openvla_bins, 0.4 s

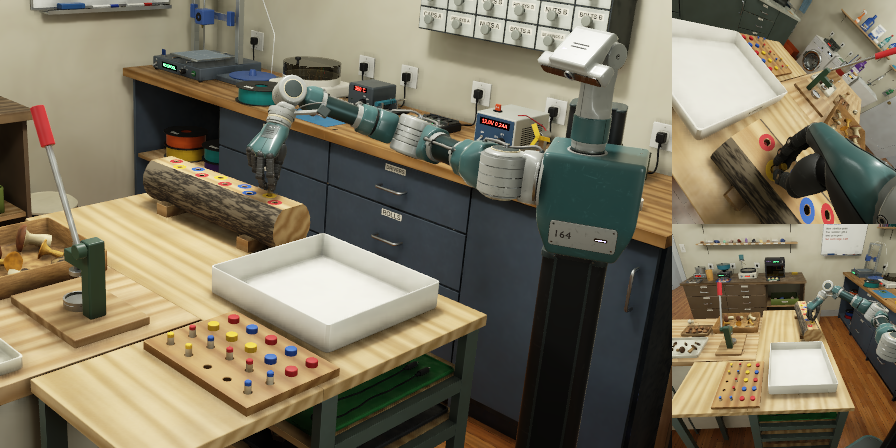R -151 -93 2133, -6 93 36, -42 30 -85, 4, tips 15 37 124, 23 54 125, 7 56 125, -10 43 57, -21 42 52. Base. Camera 800, 6 -94 -34

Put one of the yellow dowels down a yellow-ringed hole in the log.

128 132 129 128 128 128 0 128 129 127 128 128 128 128 127 127 128 128 128 128 128 128 128 128 128
